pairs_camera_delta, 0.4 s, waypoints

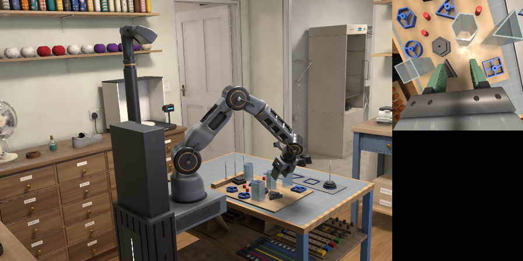R 380 200 1706, -21 75 63, 86 -16 49, 49. Base. Camera 695, -6 -97 -22

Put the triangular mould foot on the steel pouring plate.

position x=-16 y=+0 z=-10 rotation rx=-0.9 ry=-28.2 rz=-5.2 | base forward=+0 left=+0 turn_left=+0.0
